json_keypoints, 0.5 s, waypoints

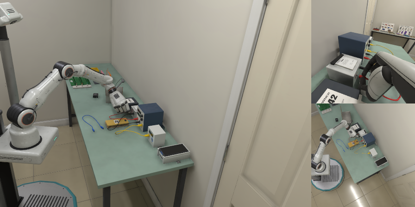R 613 481 36, 44 12 -89, 41 -91 8, 0, tips 25 53 154, 26 78 156, 9 64 89, -14 60 81, -29 54 77. Base. Camera 762 -1201 962, 3 90 -44, 100 1 9
{"arm": {"points": [559.7, 466.5, 142.7, 608.5, 490.5, 35.2, 616.6, 472.3, 36.7], "thumb": [24.6, 53.3, 154.1], "index": [26.1, 77.7, 156.2], "middle": [9.5, 64.2, 89.4], "ring": [-14.3, 60.2, 80.7], "little": [-29.2, 54.1, 76.8]}, "base": [0.0, 0.0, 0.000]}

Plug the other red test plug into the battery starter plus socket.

{"arm": {"points": [565.2, 457.9, 145.0, 608.7, 493.4, 38.5, 616.8, 475.1, 37.6], "thumb": [28.2, 74.6, 142.5], "index": [30.9, 57.0, 142.8], "middle": [9.5, 63.8, 89.9], "ring": [-14.1, 59.9, 79.9], "little": [-27.8, 54.1, 77.5]}}
